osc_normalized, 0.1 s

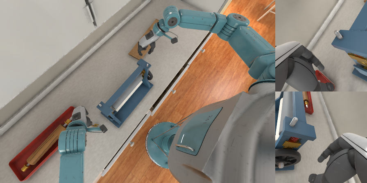R 530 -215 205, 0 1 -100, 63 78 1, 19, tips 15 23 124, 15 70 125, 6 44 74. L 526 237 195, 0 0 -100, -92 40 0, 20, tips 15 -22 124, 15 -72 125, 6 -44 74. Base. Camera 289 176 801, 21 -29 -93, -79 -61 1

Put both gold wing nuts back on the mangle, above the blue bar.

[0.005, -0.014, -0.097, -0.005, 0.002, 0.108, 0.68, 0.001, 0.009, 0.001, 0.000, 0.000, 0.000, 0.000, 0.000, 0.000, 0.006, 0.019, -0.100, 0.001, 0.001, -0.049, 0.62, 0.000, 0.000, 0.000, 0.000, 0.000, 0.000, 0.003, 0.002, 0.009, 0.000, 0.000, 0.000]
